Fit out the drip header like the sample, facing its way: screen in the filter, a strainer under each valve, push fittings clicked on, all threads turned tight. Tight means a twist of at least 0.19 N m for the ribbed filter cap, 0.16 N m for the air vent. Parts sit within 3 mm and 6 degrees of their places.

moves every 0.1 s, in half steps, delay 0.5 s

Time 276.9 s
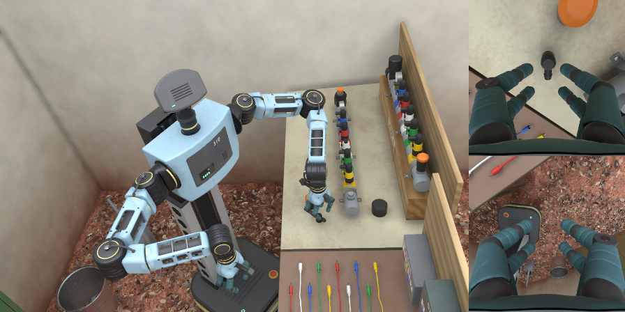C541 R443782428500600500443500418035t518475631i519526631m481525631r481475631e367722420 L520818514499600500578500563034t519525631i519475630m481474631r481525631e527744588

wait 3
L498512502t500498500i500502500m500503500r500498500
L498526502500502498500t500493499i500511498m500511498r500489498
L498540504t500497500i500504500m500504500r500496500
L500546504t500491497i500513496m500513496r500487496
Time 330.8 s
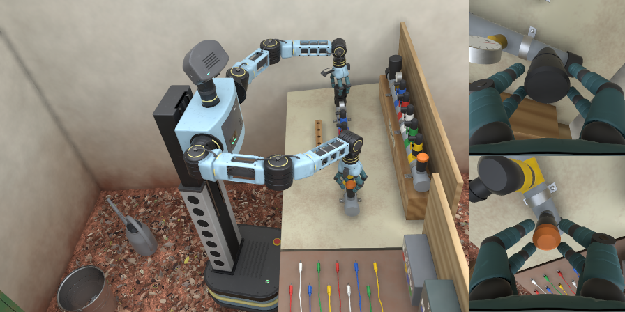C541 R552800527500600499590500456031t519477631i519523631m481523631r481477630e488730488 L570796678501600501465500594056t519536631i519463631m481464631r481536631e494731680

hold
R496498500
hold
L498498498
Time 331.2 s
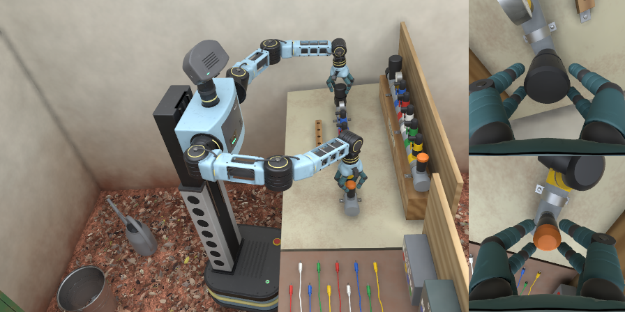C541 R552800527500600500595500531031t519477631i519523631m481523631r481477630e487731487 L570796678500600500410500543056t519536631i519463631m481464631r481536631e494732680

Rt500505500i500496500m500496500r500504500 Lt500495500i500505500m500505500r500495500
R498500498
R498502498t500505500i500496500m500496500r500504501 L498500498t500495500i500505500m500505500r500495500
Rt500505500i500496500m500496500r500504501 Lt500495500i500505500m500505500r500495500
Rt500505500i500496500m500496500r500504500 Lt500495500i500505500m500505500r500495500
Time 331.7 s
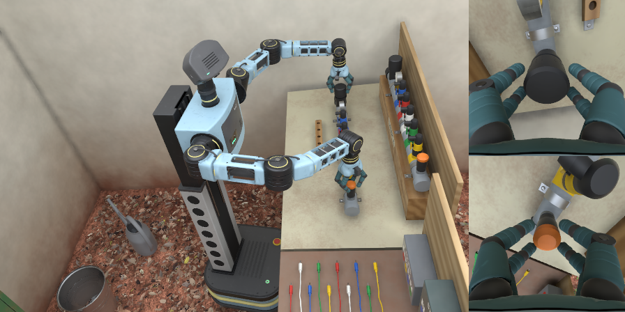C541 R552800527500600500591500541031t519477631i519523631m481523631r481477630e487731487 L570796678500600500405500533056t519536631i519463631m481464631r481536631e493732680

Rt500499500i500496500m500496500r500505500 Lt500501500i500505500m500505500
Rt500499500i500501500m500501500r500505500 Lt500498499i500504499m500504499
R496500500500506500500t500505499i500495499m500496499r500505499 L498500500500506500500t500491498i500514497m500514497r500487497
R496500500500520500500t500512496i500487495m500487495r500513495e503494506 L496498500500520500500t500484496i500522493m500522493r500477493
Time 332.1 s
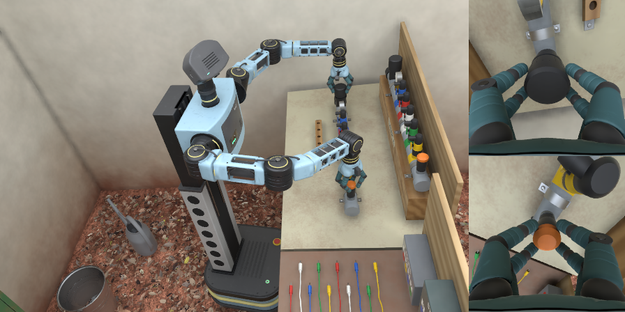C541 R552800527500600500591500541022t519482631i519520631m481519631r481480631e487731487 L570797678500600500406500533047t519531631i519468631m481468631r481532631e494732680

R496500500500562500500t500516494i500479491m500479491r500520491 L496498500500558500500t499483496i500524492m500524492r500474492
R498500500500604500500t500511495i500483493m500483493r500516493 L496498500500598500500r500476493
R498498500500638498500 L498498498500628500500
R498498498500654498500t499511495i500482492m500482492r500517492 L498498498500642500500e506494497
R498498498500660498500t499513495i500480491m500480491r500520491 L498498498500648500500
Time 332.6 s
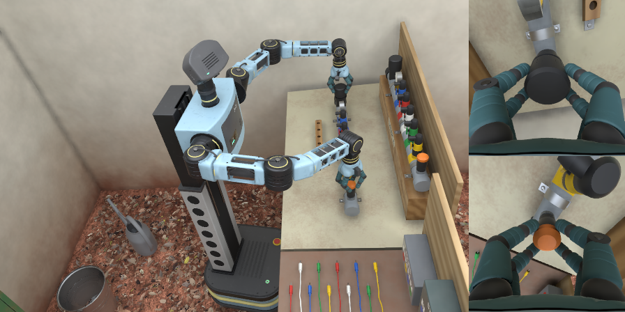C541 R552800527500600500591500540019t519483631i519518631m481518631r481483632e487731487 L570797678500600500406500533042t519529630i519471631m481472631r481530631e494732680

R498498498500660500500t499514494i500477490m500478490r500522489 L498498500500650500500
R498498498500660500500 L498498500502650500500
R496498498500662500500i500478490 L498498500502650500500
R496498498498662498500 L498498500502650500500
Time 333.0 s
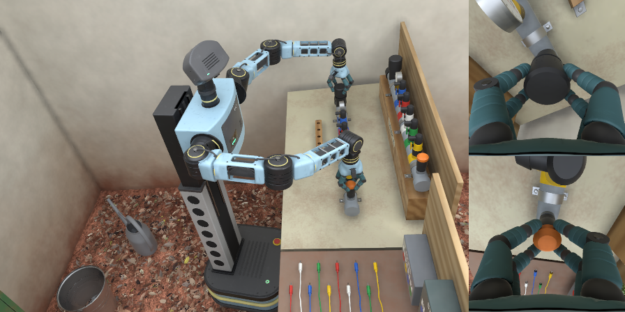C541 R552800527499600500600500496014t519486630i519516630m481516630r481485631e488730488 L570797678500600500428500570040t519528630i519472631m481472631r481528631e494732680

R496498498498662500500 L498498500500650500500
R496498498498662500500 L496498500500650500500
R496498498500662500500 L496498500500650500500
R496498498500662498500 L496498500500650500500
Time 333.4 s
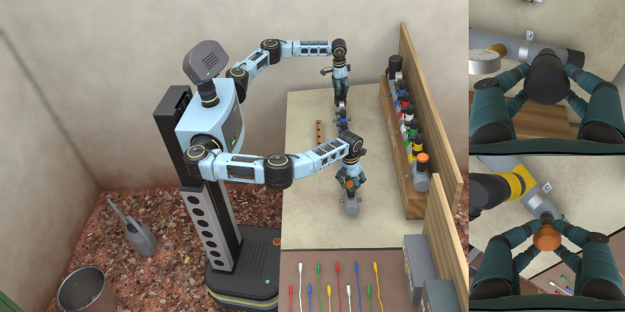C541 R552801527500600500561500420013t519486630i519515630m481515630r481485631e488729488 L570797678500600500502500600040t519528630i519472631m481472631r481528631e494731680

R496498498500662498500e505488507 L496498500500650500500
R496498498498660500500 L498498500500650500500
R496498498498660500500 L498498500500650498500
R496498498500662500500 L498498500500650498500
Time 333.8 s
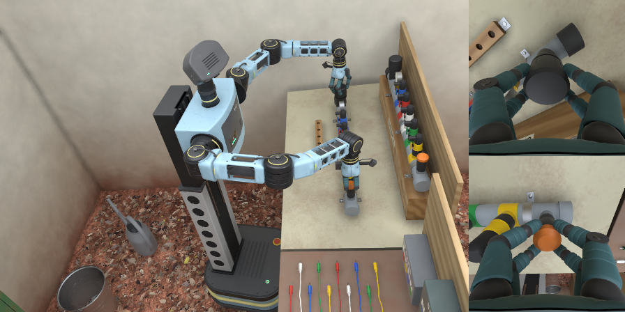C541 R552801527500600500476500403013t519486630i519515630m481515630r481485631e488729488 L570797678500600500575500566039t519527630i519472631m481472631r481528631e494732680

R496498498500662500500 L498498500502650498500
R496498500500662500500 L498498500502650500500
R496498500500662500500 L498498500502652500500
R496498500500662500500 L498498500500652500500
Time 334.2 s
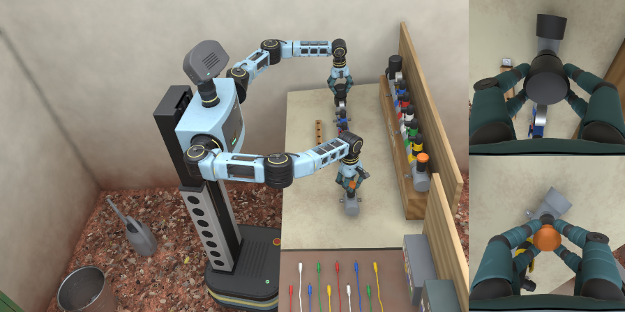C541 R552801527500600500410500457013t519486630i519515630m481515630r481485631e488728488 L570797678500600500599500490039t519527630i519472631m481472631r481528631e494732680

R496498500500662500500 L498498500500650500500e506498497
R496498500500660500500 L498498500500650500500
R496498500500660500500 L498498500500650500500
R496498500500660500500 L498498500500650500500
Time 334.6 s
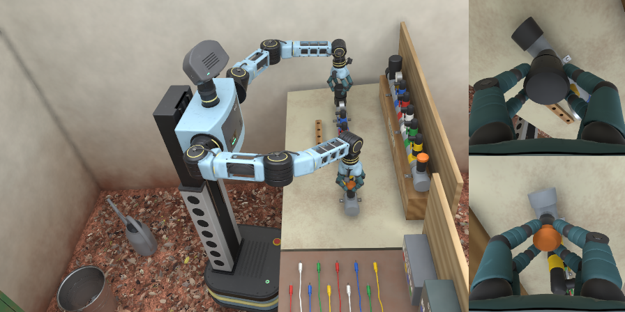C541 R552801527500600500410500543013t519486630i519515630m481515630r481485631e488727488 L570797678500600500560500420039t519528630i519472631m481472631r481528631e494732680

R496498500500654500500 L498498500500650500500
R496498500500612500500 L498498500500650500500
R496498500500566500500 L498498498500644500500
L498498498500604500500
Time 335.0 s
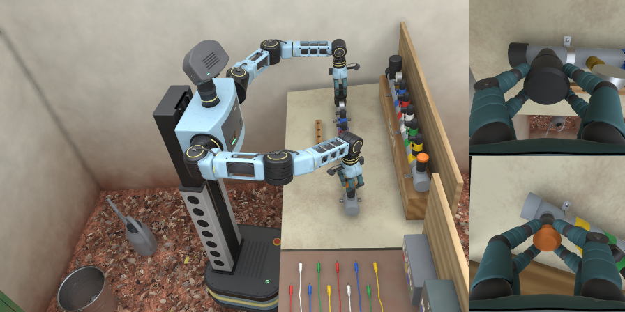C541 R552801527500600500477500597013t519486630i519515630m481515630r481485631e488726489 L570797678500600500481500402039t519528630i519472631m481472631r481528631e494732680

Rt499509497i500485494m500485494r500515493 L498498498500560500500
hold
Rt500511496i500482493m500483493r500518492
Rt500513495i500480491m500481491r500520490
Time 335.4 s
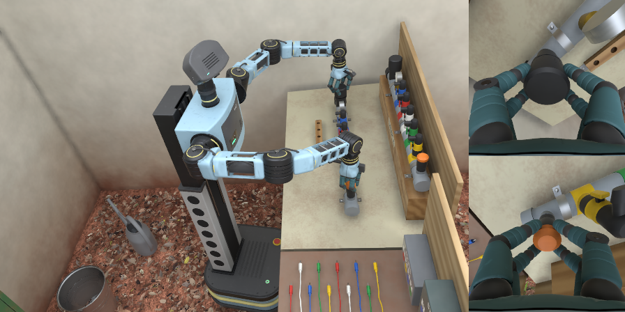C541 R552801527500600500556500583013t519486630i519515630m481515630r481485631e488725489 L570797678500600500415500448039t519528630i519472631m481472631r481528631e494732680

Rt500514494i500478490m500478490r500522489
Rt499514494
R498496500t500507498i500488496m500489496r500512496 Lt500492498i500512497m500513497r500488497
Rt500499500i500501500m500501500r500499500 L498496500t500499500i500499500m500499500r500499500
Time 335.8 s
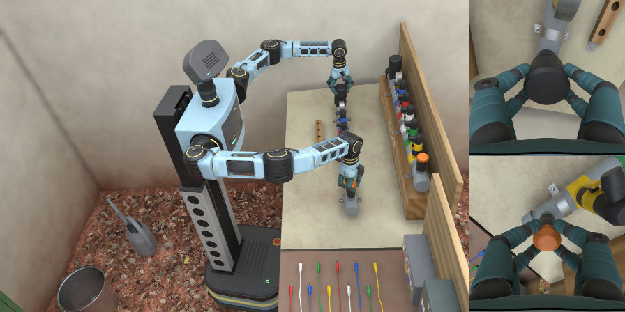C541 R552801527500600500565500576014t519486631i519516630m481515630r481485631e488724489 L570798678500600500400500491039t519528630i519472631m481472631r481528631e494732680

R496494500t500498500i500502500m500502500r500498500 L498494500t500502500i500498500m500498500r500502500
Rt500496500i500504500m500504500r500496500 Lt500504500i500496500m500496500r500504500
Rt500493500i500506500m500507500r500494500 Lt500506500i500494500m500494500r500506500
Rt499492500i500507500m500507500r500493500 Lt499507500i500494500m500494500r500507500
R496498498500474500500t499495500i500503500m500505500r500496500 L496498498500476498500t499504500i500496500r500505500
R498500498500430500500i500501500m500501500 L496498498500430498500r500502500
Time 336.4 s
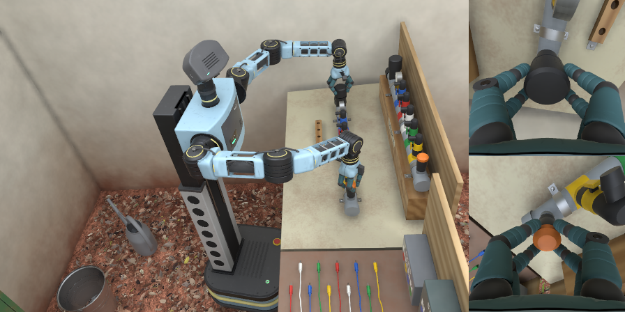C541 R552801527500600500565500576016t519485631i519517631m481516631r481484631e488724489 L570797678500600500400500491042t519529630i519470631m481471631r481529631e494732680

R498500498500388500500 L496498498500388500500
R498500498500364500500 L498498500500364500500
R498498498500354500500 L498498500500354500500e506496497
R498498498500350500500 L496498500500350498500
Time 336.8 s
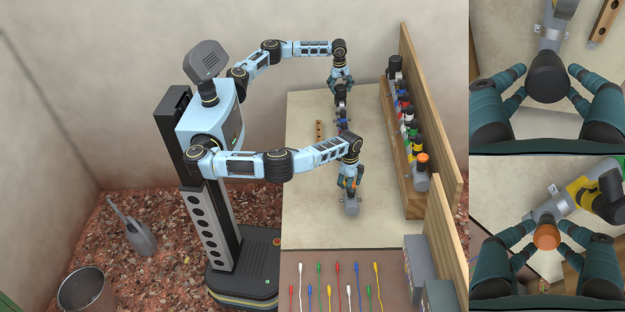C541 R552800527500600500565500576030t519477631i519523631m481523631r481477631e488724489 L570797678500600500400500491054t519536630i519465631m481465631r481535631e494732680

R498498498500350500500 L496498500500348498500
R496498500500348500500 L496498498500348500500
R496498500500348500500 L498498498500348500500
R496500500500348500500 L498498498500348500500
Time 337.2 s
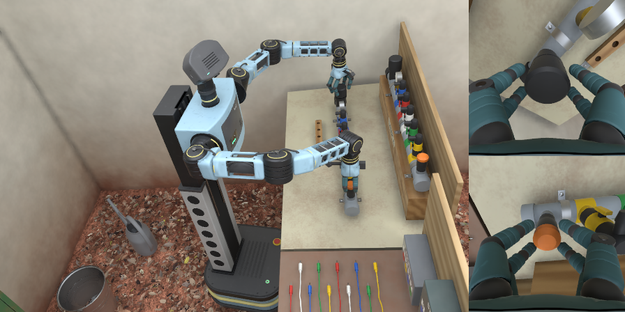C541 R552800527500600500513500599031t518477631i519523631m481523631r481477631e488725489 L570797678500600500422500438056t518536630i519464631m481464631r481537631e494732680

R498500498500348500500 L496498500500348498500
R498498498500350500500 L496498500500348498500
R496498498500350500500 L496496500500348498500
R496498500500348500500 L496496498500348500500
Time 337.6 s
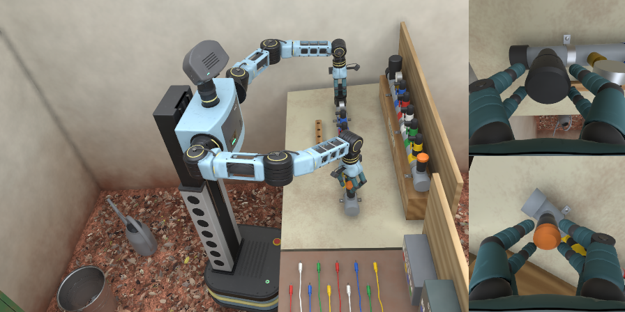C541 R552800527500600500435500576031t518477631i519523631m481523631r481477631e488726488 L570797679500600500494500400056t518536630i519464631m481464631r481537631e494732680

R496500500500348500500 L496498498500350500500
R496500500500348500500 L496498498500350500500
R496500498500348500500e502498504 L496498498500348498500
R498498498500348500500 L498498498500348498500
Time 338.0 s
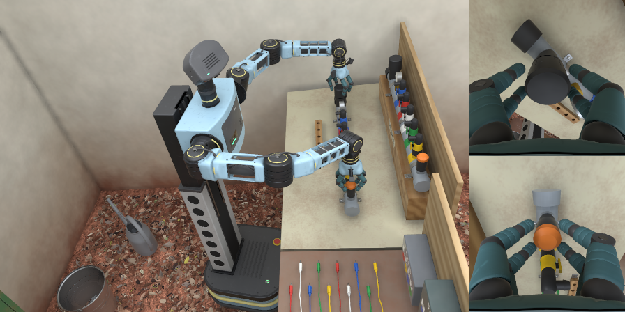C541 R552800527500600500400500503031t518477631i519523631m481523631r481477631e488728488 L570797679500600500570500429056t518536630i519464631m481464631r481537631e494732680

R498498498502350500500 L498498498500348498500
R498498498502350500500 L498498498498348500500
R496498498500350500500 L498498498498348500500
R496498500500348500500 L496498498498348500500
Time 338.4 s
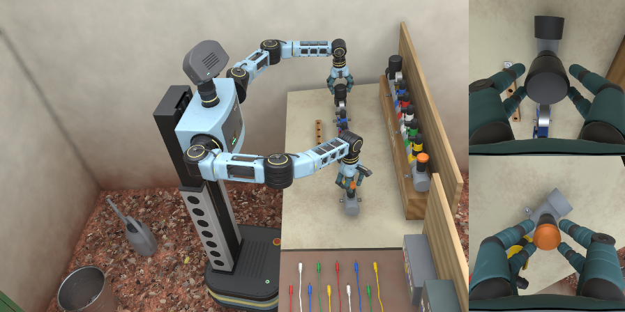C541 R552800527500600500431500428031t518477631i519523631m481523631r481477631e488729488 L570797679500600500600500504056t518536630i519464631m481464631r481537631e494732680

R496498500500348500500 L496498500500348500500
R496498500500348500500 L496498500500348500500
R498500498500348500500 L496498500500348500500
R498500498500348500500 L498498498500348500500
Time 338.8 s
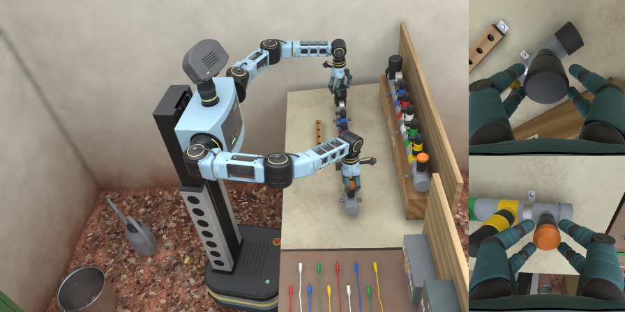C541 R552800527500600500507500400031t518477631i519523631m481523631r481477631e488728488 L570797678500600500564499577056t518536630i519464631m481464631r481537631e493732680

R498500498500348500500 L498498498500350498500
R496498500502348502500 L498498498500350498500e506496499
R496498500500374502500 L496498500500374498500
R496498500500418500500 L496496500500418500500
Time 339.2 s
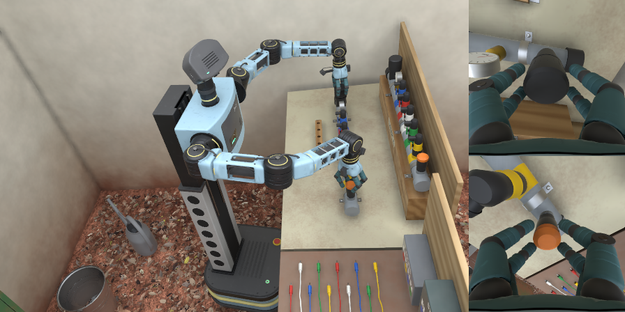C541 R552800527500600500579500439031t518477631i519523631m481523631r481477631e488729488 L570797679500600500485500599056t518536630i519464631m481464631r481537631e494732680

hold
L496496498498484500500
L496498498
hold
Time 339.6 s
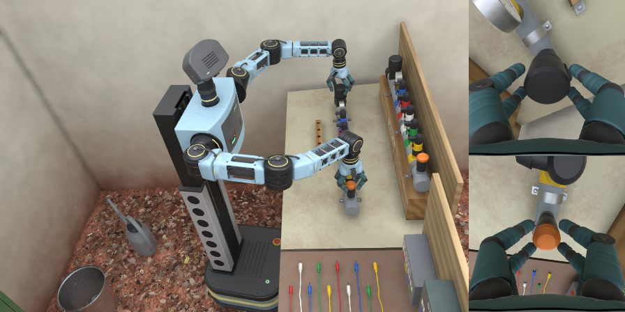C541 R552800527500600500599500517031t518477631i519523631m481523631r481477631e487730487 L570797678500600501417500556056t518536630i519464631m481464631r481537631e494732680

hold
hold
hold
hold
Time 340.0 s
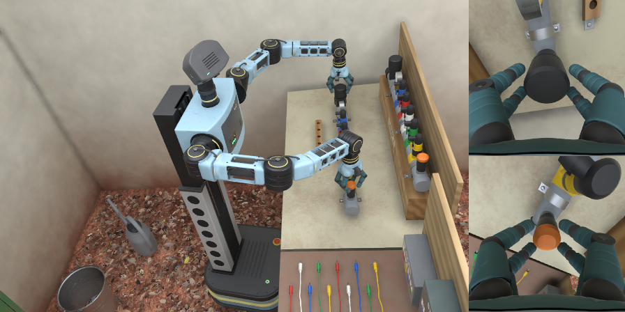C541 R552800527500600500591500542031t518477631i519523631m481523631r481477631e487730487 L570797678500600500405500532056t518536630i519464631m481464631r481536631e494732680

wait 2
R498500498t500504500i500495500m500496500r500505500 L496498498t500495500i500505500m500505500r500495500
R498502498 L496500498
Rt500504500m500496500r500505500 Lm500505500r500495500
Rt500504500i500495500m500496500r500505500 L498500498t500496500i500505500m500505500r500495500
Rt500504500i500495500m500496500r500505500 Lt500496500i500505500m500505500r500495500
Rt500499500i500501500m500496500r500501500 L498498498502502500500t500496500m500501500r500495500
R496500500500506500500i500501500m500499500 L496498498502508500500t500498500m500504500
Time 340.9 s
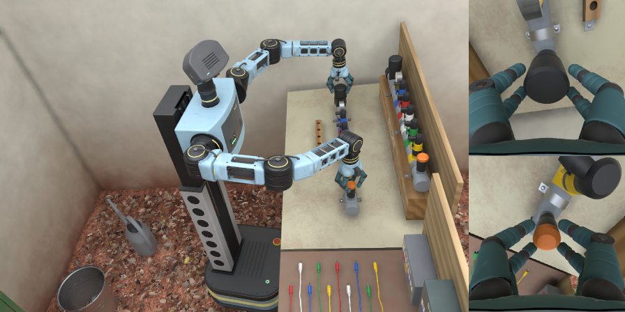C541 R552800527500600500591500542027t518478631i519521631m481522631r481479631e487730487 L570797678500600500405500532052t518534630i519466631m481466631r481535631e493731680

R496500500500520500500t500506498i500490497m500492498r500510497 L498498498500520500500t500492499i500513497m500514497r500487497
R496500500500558500500t500512496i500482493m500485494r500518493 L498498498500558500500t500486497i500523494m500523494r500478494
R496498500500598500500i500484494r500516494 L498498500500598500500t500484496i500525492m500525492r500475492
R496498500500628500500t500510496i500483493m500485493r500517492 L496498500500628500500
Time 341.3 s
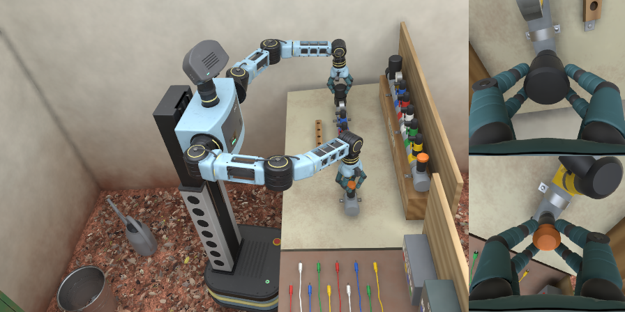C541 R552801527500600500591500542020t519482631i519518631m481518631r481482632e487731487 L570797678500600500405500532044t518530631i519470631m481470631r481530631e494732680

R498498500500642500500i500482493m500484493r500518492 L496498500500642500500
R498498500500648498500t500511496i500480491m500482492r500520491e503492506 L496498500500648500500
R498498500500650498500t500512495i500478489m500480490r500522489 L496498498500650500500
R496498500500650498500t500513495i500477489m500479490r500523489 L496498498502650500500
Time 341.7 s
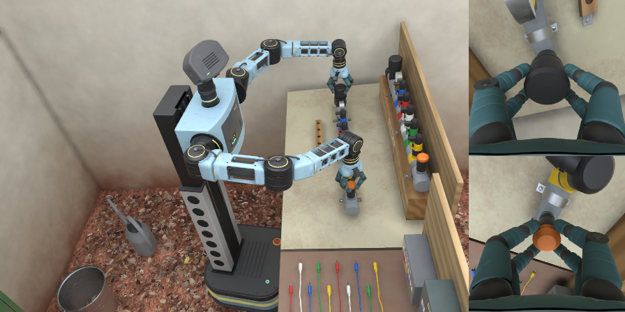C541 R552801527500600499597500525016t519484630i519516631m481515630r481485631e488731488 L570797678500600500412500548040t518529631i519472631m481472631r481529631e494732680

R496498500500650500500 L496498498502650500500
R498498500500650500500 L498498498502650500500
R498498500500650500500 L498498500500650500500
R498498500498650498500 L498498500500650500500
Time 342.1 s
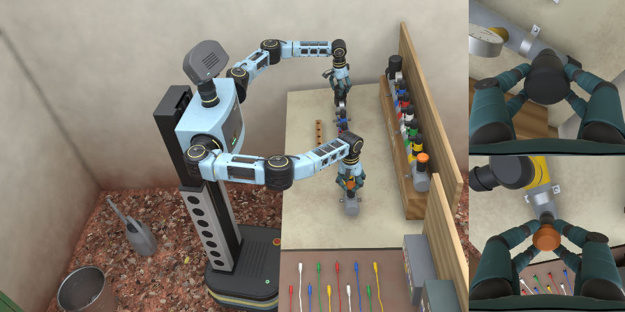C541 R552801527500600500587500451014t519485630i519515631m481514630r481485631e488730488 L570798678500600500471500596040t519528630i519472631m481472631r481528631e494732680

R498498500498650498500 L498498500500650500500
R498498500498650500500 L496498498502650500500e504496498
R498498498500650500500 L496498498502650500500
R498498498500650500500 L498498498500652500500
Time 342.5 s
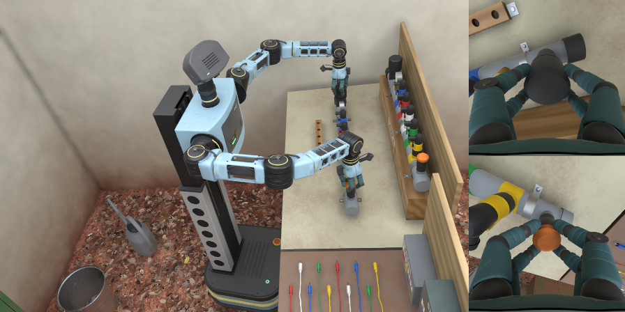C541 R552801527499600500523500403014t519486630i519515630m481514630r481485631e488729488 L570798678500600500551500586040t519528630i519472631m481472631r481528631e493732680

R498498498500650498500 L498498498500652500500
R498498498498650498500 L496498498500650500500
R498498498498650500500 L496498498500650500500
R498498498500650500500e503490508 L496498498500650500500
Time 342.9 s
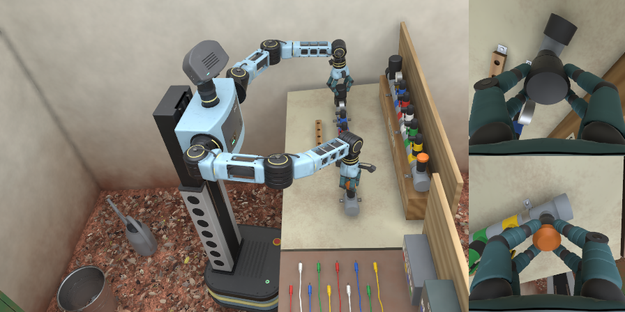C541 R552801527500600500444500417014t519486630i519515630m481514630r481485631e488729488 L570798678500600500598500521040t519528630i519472631m481472631r481528631e494732680

R498498498500650500500 L496498498500650500500
R496498498500650500500 L496498498500650500500
R496496498500650500500 L496498498502650500500
R496496498500650500500 L496498498502650500500
